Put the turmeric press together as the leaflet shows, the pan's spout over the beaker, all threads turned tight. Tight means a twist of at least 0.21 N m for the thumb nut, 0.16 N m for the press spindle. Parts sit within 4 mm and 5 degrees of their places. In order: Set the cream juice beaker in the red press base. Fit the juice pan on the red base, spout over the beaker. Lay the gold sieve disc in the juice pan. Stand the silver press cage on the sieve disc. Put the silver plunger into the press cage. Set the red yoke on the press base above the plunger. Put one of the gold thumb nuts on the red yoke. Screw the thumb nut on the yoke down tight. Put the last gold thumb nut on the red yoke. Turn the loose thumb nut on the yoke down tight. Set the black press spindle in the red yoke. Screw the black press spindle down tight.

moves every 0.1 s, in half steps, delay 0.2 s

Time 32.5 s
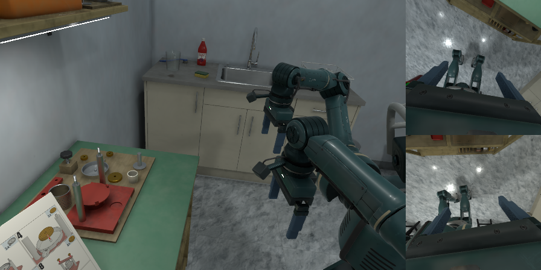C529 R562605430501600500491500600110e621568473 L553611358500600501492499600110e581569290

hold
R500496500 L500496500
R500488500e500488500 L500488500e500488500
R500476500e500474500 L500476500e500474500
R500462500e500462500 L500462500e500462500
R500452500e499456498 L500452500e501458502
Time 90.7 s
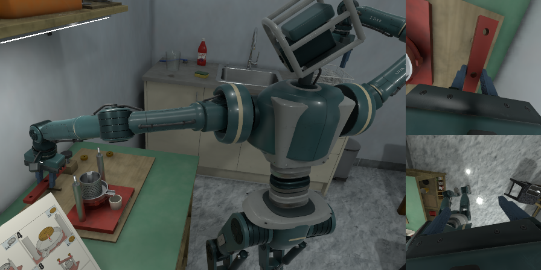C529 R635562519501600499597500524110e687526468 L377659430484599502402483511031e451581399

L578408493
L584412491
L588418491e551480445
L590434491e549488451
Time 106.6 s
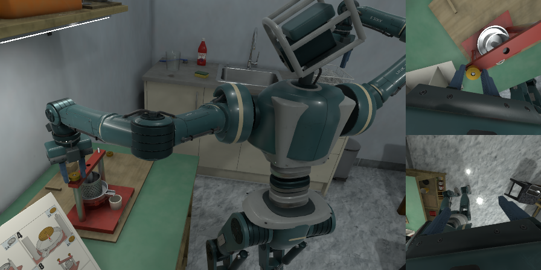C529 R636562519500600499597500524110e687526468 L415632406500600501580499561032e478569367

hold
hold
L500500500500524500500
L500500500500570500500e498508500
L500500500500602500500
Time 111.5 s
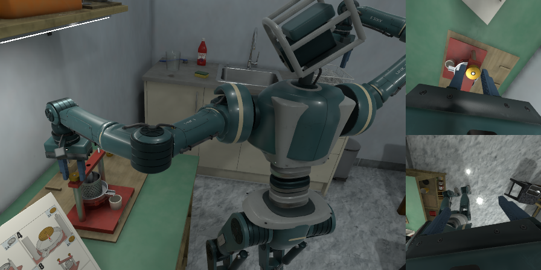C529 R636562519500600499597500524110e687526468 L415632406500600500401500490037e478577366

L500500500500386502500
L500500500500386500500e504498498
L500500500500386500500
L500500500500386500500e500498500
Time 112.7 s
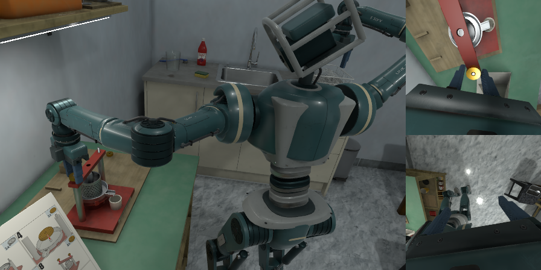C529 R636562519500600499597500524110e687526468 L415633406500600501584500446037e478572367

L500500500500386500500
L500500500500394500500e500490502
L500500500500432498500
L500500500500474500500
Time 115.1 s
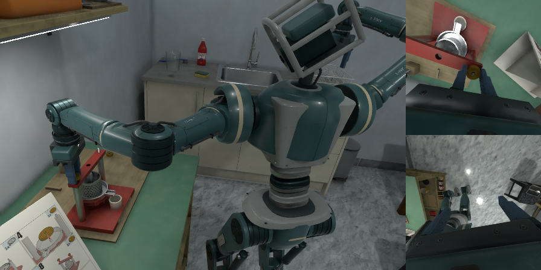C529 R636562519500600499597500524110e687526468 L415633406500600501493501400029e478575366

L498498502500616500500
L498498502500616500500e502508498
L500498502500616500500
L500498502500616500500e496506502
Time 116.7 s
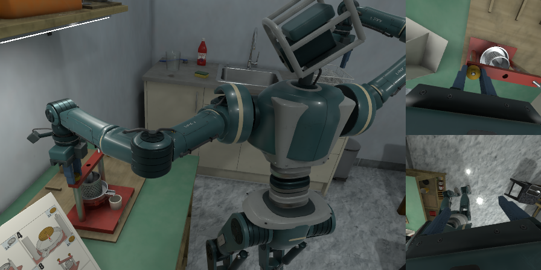C529 R636563519500600499597500524110e687526468 L415633406500600501515499599029e478579366

L500498502500500500510
L500498502500500500508
hold
hold
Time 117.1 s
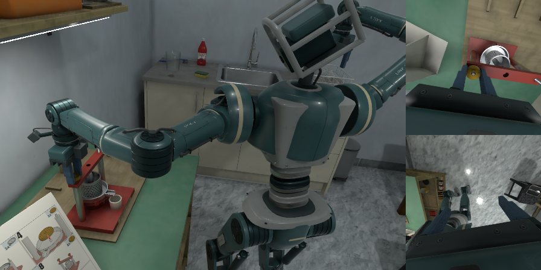C529 R636562519500600499597500524110e687526468 L415633406500600501517499599033e478579366

L500500498500492500500
L500500498500454500500
L500500498500412500500e500498500
L500500500500388500500
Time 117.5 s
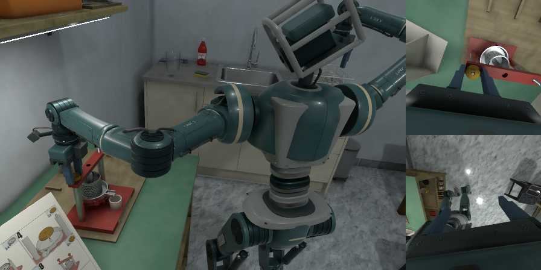C529 R636562519500600499597500524110e687526468 L415633406500600501515499599037e478579366

L500500500500384500500e500498500
L500500500500384500500
L500500500500384500500e500498500
L500500500500384500500
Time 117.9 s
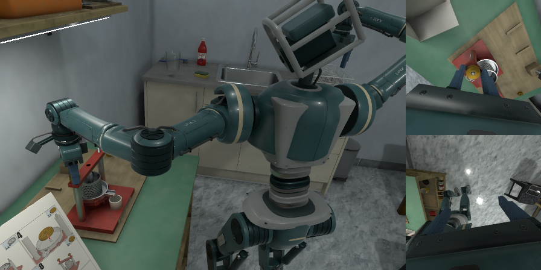C529 R636563519500600499597500524110e687526468 L415633406500600501437500578037e478578366

L500500500500386500500e500498500
L500500500500386500500
L500500500500384500500e500500500
L500500500500384500500
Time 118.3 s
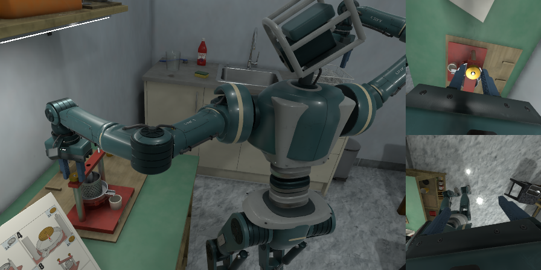C529 R636562519500600499597500524110e687526468 L415633406500600501400500506037e478577366

L500500502500384500500e500500500
L500500500500384500500
L500500500500384500500
L500500500500384500500e504494498
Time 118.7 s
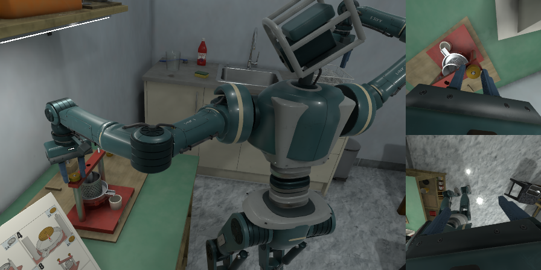C529 R636562519500600499597500524110e687526468 L415633406501600501429501430037e478577366

L502500500500384500500
L502500500500384500500e500498500
L500500500498384500500
L498500500500386500500
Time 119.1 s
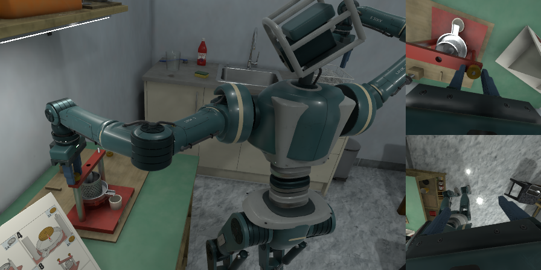C529 R636562519500600499597500524110e687526468 L415633406500600501505501400037e478575366

L500500500500386500500e498494502
L500500498500384500500
L500500500500384500500e502492500
L500500500500384500500
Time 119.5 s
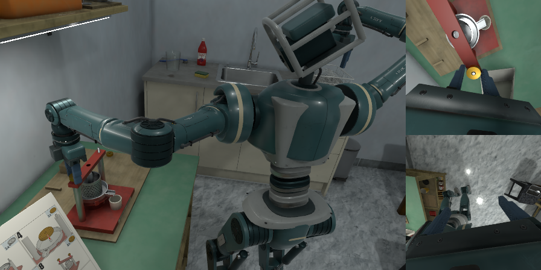C529 R636563519500600499597500524110e687526468 L415633406500600501577500436037e478573367

L500500500500384500500e502492500
L500500500500384500500
L500500500500392500500e498494502
L500500500500432498500
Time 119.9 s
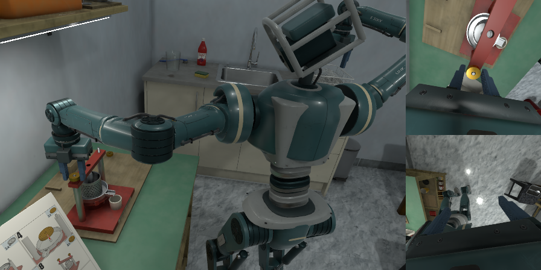C529 R636562519500600499597500524110e687526468 L415633406500600501599500515037e478571367

L500500500500474500500
hold
L500500500500500500482
hold
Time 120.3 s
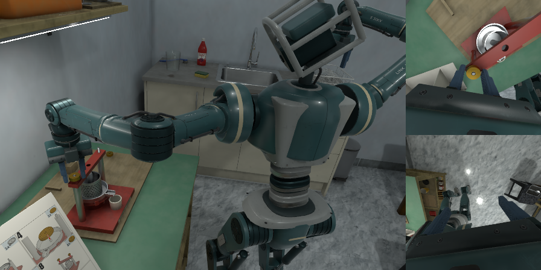C529 R636562519500600499597500524110e687526468 L415633406500600501584500554037e478570367

hold
hold
L500500500500508500500
L500500500500546500500
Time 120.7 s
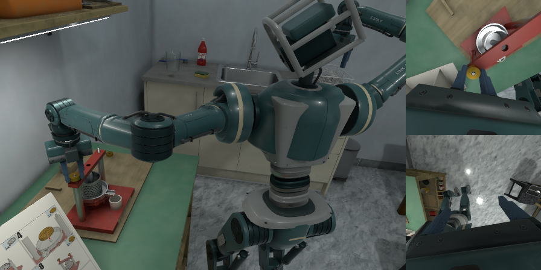C529 R636562519500600499597500524110e687526468 L415633406500600501584499554028e478570367

L500500500500590500500e500512498
L500500500500612500500
L500500500500616500500
L500500500500616500500e498510500
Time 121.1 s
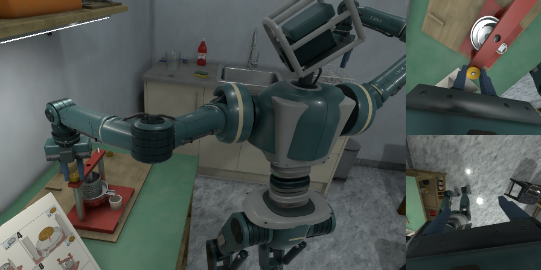C529 R636563519500600499597500524110e687526468 L415633406500600501599500514028e478571367

L500500500500616500500
L500500500500614500500e500512498
L500500500500616500500
L500500500500616500500e498510500
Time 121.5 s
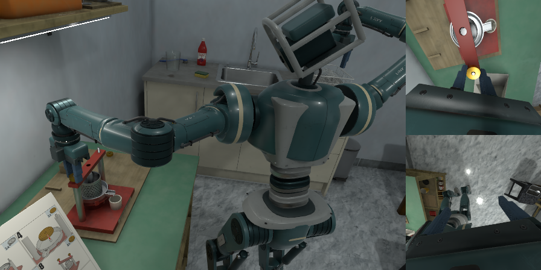C529 R636562519500600499597500524110e687526468 L415633406500600501577500436028e478573367

L500500500500616500500
L500500500500616500500e498512500
L500500500500616500500
L500498500500616500500
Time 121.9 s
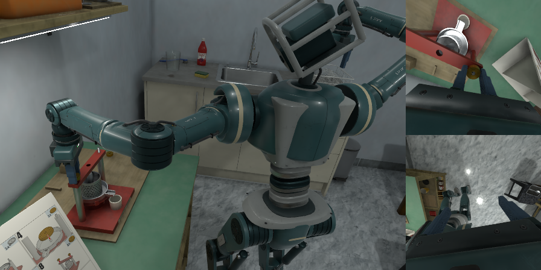C529 R636562519500600499597500524110e687526468 L415633406500600501504501400028e478575366

L500498500500616500500e496506502
L500498500500616500500
L500498500500616500500e498512500
L500498502500616500500
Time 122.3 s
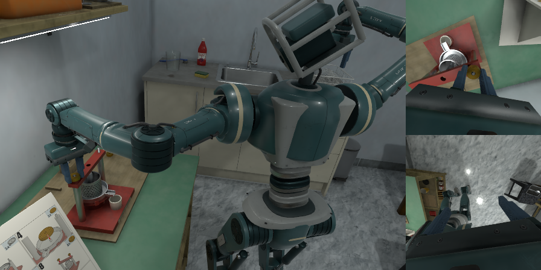C529 R636563519500600499597500524110e687526468 L415633406500600501428500430028e478576366

L500498502500616500500
L500498502500616500500e500504500
L500498500500616500500
L500498500500616500500e496508502
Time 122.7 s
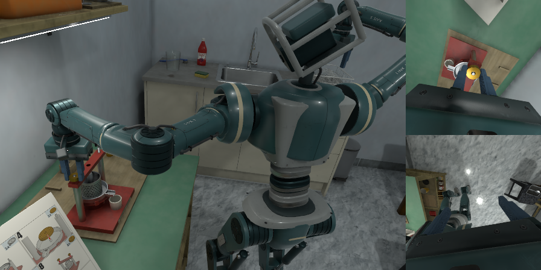C529 R635562519500600499597500524110e687526468 L415633406500600501400500507028e478577366

L500498500500614500500
L500498502500616500500e496508502
L500498502500616500500
L500498502500616500500
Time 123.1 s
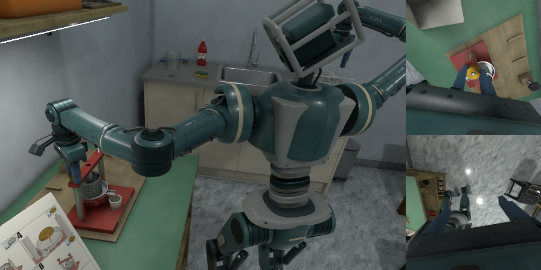C529 R635562519500600499597500524110e687526468 L415633406500600501438499579028e478578366

L500498500500608500500e500500500
L500498500500570500500
hold
L500498500500504500500
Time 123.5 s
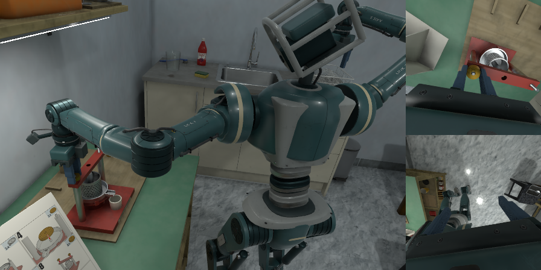C529 R636562519500600499597500524110e687526468 L415633406500600501512499599028e478579366

hold
L500498500500500500510
L500498500500500500509
hold
hold
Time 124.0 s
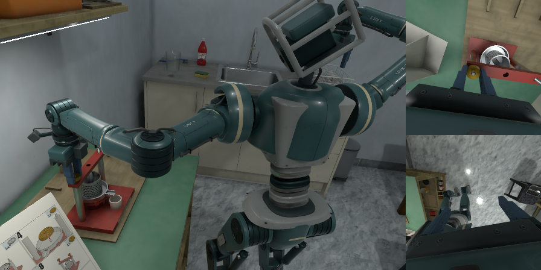C529 R636562519500600499597500524110e687526468 L415633406500600501517499599029e478579366

L500500500500492500500
L500500500500454500500e500500500
L500500500500412500500
L500500500500388500500e500498500
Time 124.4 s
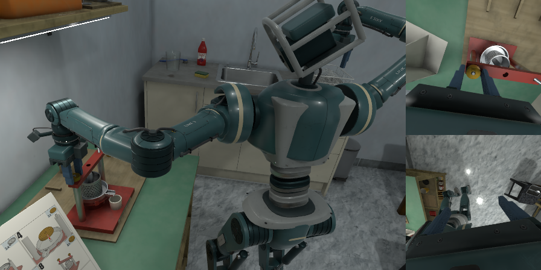C529 R636562519500600499597500524110e687526468 L415633406500600501515499599037e478579366

L500500500500384500500
L500500500500384500500e500500500
L500500500500384500500
L500500500500384500500e500500500
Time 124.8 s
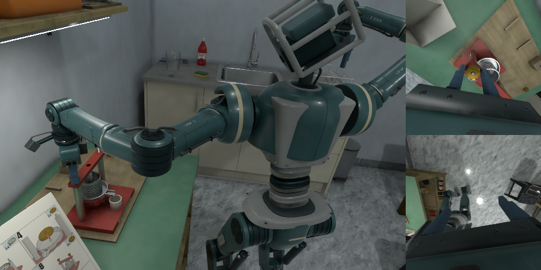C529 R636562519500600499597500524110e687526468 L415633406500600501455499589037e478578366

L500500500500384500500
L500500500500384500500e500498500
L500500500500386500500
L500500500500386500500e500498500
